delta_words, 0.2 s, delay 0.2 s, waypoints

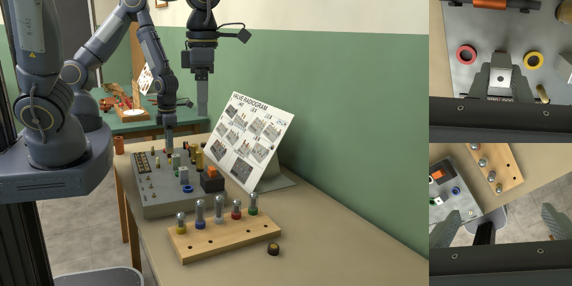R -24 165 686, 0 100 0, 1 0 -100, 110. L -172 427 1131, 0 100 0, 33 0 -94, 27. Base. Camera 538, 0 35 94, 100 -1 0

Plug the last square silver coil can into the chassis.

R right 0 L right 2 down 5 away 2 ccw 1 close 9 B500500500
